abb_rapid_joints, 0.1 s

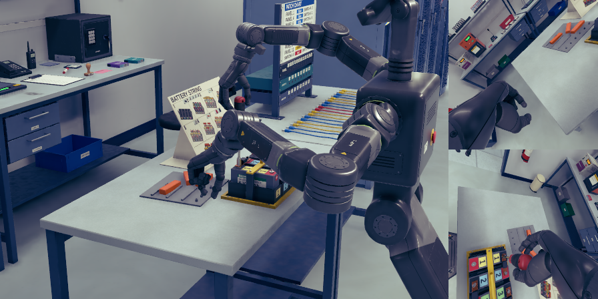R joints 115 28 -100 83 109 -75 7, 494 -85 308, -21 -22 -95, 65 69 -31, 37, tips 15 20 125, 24 73 125, 6 73 125, -10 41 65, -22 39 58. L joints 134 96 -127 128 75 -65 26, 366 372 201, 0 0 -100, -99 17 0, 6, tips 16 -32 124, 16 -62 126, 6 -43 74, -10 -40 66, -22 -39 59. Torso joints 374. Base. Camera -306 1658 792, 42 -85 -31, -90 -44 0
T_ROB_R: MoveAbsJ [114.6,27.7,-100.1,82.6,108.8,-75.3,7.4], vmax, fine, tool0;
T_ROB_R: g_MoveTo 37.5;
T_ROB_R: Set_thumb [15.4,20.3,124.6];
T_ROB_R: Set_index [23.9,72.7,125.0];
T_ROB_R: Set_middle [5.8,72.9,125.3];
T_ROB_R: Set_ring [-9.8,40.6,65.2];
T_ROB_R: Set_little [-21.6,39.5,58.4];
T_ROB_L: MoveAbsJ [134.3,96.3,-126.9,128.1,75.5,-64.6,26.2], vmax, fine, tool0;
T_ROB_L: g_MoveTo 6.0;
T_ROB_L: Set_thumb [15.5,-31.9,123.9];
T_ROB_L: Set_index [15.9,-62.5,125.7];
T_ROB_L: Set_middle [6.2,-43.3,73.9];
T_ROB_L: Set_ring [-9.8,-40.4,65.6];
T_ROB_L: Set_little [-21.6,-39.3,59.5];
Set_torso [374.2];
Set_base [0.0,0.0,0.0];

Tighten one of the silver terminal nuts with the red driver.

T_ROB_R: MoveAbsJ [110.6,26.4,-95.2,77.4,114.8,-80.4,-24.0], vmax, fine, tool0;
T_ROB_R: g_MoveTo 37.6;
T_ROB_R: Set_thumb [15.5,20.6,124.5];
T_ROB_R: Set_middle [5.8,72.4,125.4];
T_ROB_R: Set_ring [-9.8,40.3,65.5];
T_ROB_R: Set_little [-21.4,39.4,58.6];
T_ROB_L: g_MoveTo 6.2;
T_ROB_L: Set_thumb [15.4,-31.7,124.0];
T_ROB_L: Set_index [15.8,-62.4,125.7];
T_ROB_L: Set_middle [6.1,-43.3,74.0];
T_ROB_L: Set_little [-21.1,-39.4,58.8];
Set_base [0.1,0.1,0.0];
